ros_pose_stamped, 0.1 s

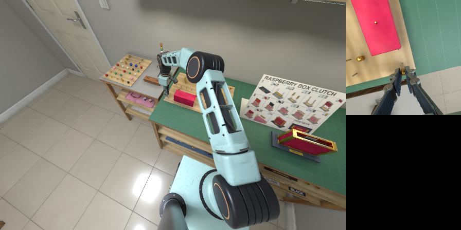R 511 448 54, 0 0 -100, -100 -2 0, 13. Base. Camera -18 163 720, 48 21 -85, 40 -91 0
pose: {position: {x: 0.5111, y: 0.4481, z: 0.0537}, orientation: {x: 0.713, y: -0.701, z: -0.001, w: 0.000}}
gripper: {position: 0.0129}
base: {forward: 0.0000, left: 0.0000, turn_left: 0.000}

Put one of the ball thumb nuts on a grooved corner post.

pose: {position: {x: 0.5106, y: 0.4468, z: 0.1047}, orientation: {x: 0.714, y: -0.701, z: -0.001, w: 0.001}}
gripper: {position: 0.0000}
